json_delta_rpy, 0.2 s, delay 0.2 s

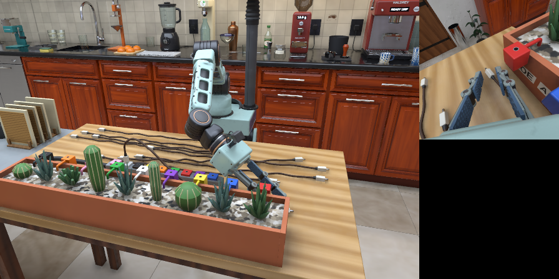R 731 334 39, 27 80 -54, 95 -32 0, 33. Base. Camera 1403 370 508, -87 -26 -42, -28 96 -2

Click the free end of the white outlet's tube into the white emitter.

{"arm": {"position": {"x": 0.5, "y": 2.4, "z": -5.7}, "rotation": {"roll": -0.6, "pitch": 0.0, "yaw": -0.1}}}
